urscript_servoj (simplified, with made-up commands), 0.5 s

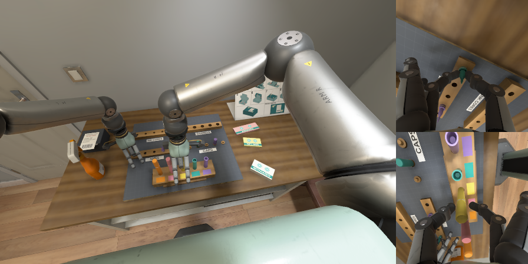R joints 103 9 -112 106 -67 8 10, 434 7 156, -3 1 -100, -100 6 3, 26, tips 0 -22 145, 23 103 129, 0 22 147, -23 102 130. L joints 94 32 -125 80 -59 12 -20, 577 255 58, -5 -3 -100, 93 35 -6, 7, tips 0 14 144, 23 -88 140, 0 -10 146, -23 -78 145. Torso joints 840. Base. Camera 131 -12 712, 62 -11 -78, -17 -98 0
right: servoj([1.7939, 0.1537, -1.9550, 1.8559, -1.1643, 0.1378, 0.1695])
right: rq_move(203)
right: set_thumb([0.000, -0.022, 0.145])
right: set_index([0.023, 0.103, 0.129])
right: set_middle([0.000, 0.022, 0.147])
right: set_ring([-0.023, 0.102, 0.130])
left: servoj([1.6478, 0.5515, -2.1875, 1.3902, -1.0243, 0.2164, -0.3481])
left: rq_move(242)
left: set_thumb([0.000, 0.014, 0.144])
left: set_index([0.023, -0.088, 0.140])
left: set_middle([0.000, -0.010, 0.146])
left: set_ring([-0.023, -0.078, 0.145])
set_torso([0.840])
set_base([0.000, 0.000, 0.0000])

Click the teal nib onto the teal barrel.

right: servoj([1.8318, 0.1651, -1.9322, 1.8682, -1.1820, 0.1840, 0.1734])
right: rq_move(254)
right: set_thumb([0.000, -0.016, 0.144])
right: set_middle([0.000, 0.015, 0.146])
right: set_ring([-0.023, 0.102, 0.129])
left: servoj([1.6461, 0.5506, -2.1880, 1.3887, -1.0231, 0.2161, -0.3487])
left: rq_move(255)
left: set_thumb([0.000, 0.000, 0.138])
left: set_index([0.023, -0.089, 0.140])
left: set_middle([0.000, 0.012, 0.135])
left: set_ring([-0.023, -0.079, 0.144])
set_base([0.000, 0.000, 0.0002])
